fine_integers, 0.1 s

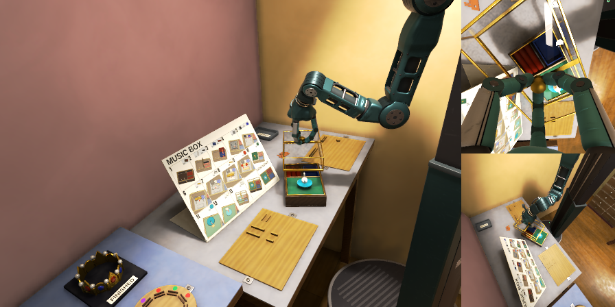R 343 201 178, 1 -1 -100, -98 20 -1, 15, tips 0 -16 151, 14 8 152, -13 7 151. Base. Camera -433 956 734, 76 -44 -48, -54 -83 -10
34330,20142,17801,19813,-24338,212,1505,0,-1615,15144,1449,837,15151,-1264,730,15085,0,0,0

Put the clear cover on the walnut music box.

31001,22948,17293,20146,-24096,81,35,0,-415,14544,-151,-363,14151,225,-364,14098,-5,0,4
